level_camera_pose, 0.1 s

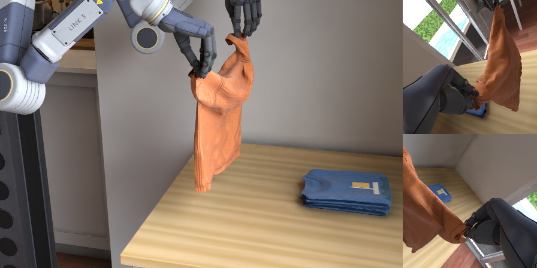R -6 310 1163, 17 98 3, 97 -17 17, 0, tips 13 45 125, 24 52 126, 3 45 124, -12 47 122, -28 49 110. L 93 310 1521, 6 99 -16, -33 17 93, 0, tips 13 -41 124, 23 -50 126, 4 -53 125, -13 -47 121, -27 -48 109. Base. Camera 707, 0 36 93, 100 1 0
R499577541517598503597483517000t500500500i500500500m500500500r500500500l500500500 L523578630506599484467517593000t500500500i500500500m500500500r500500500l500500500 B500500500

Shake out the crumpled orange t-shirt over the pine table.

R499576541517598503597482517000t506531484i495480491m502494496 L523576630t506470485i495518491m500507497
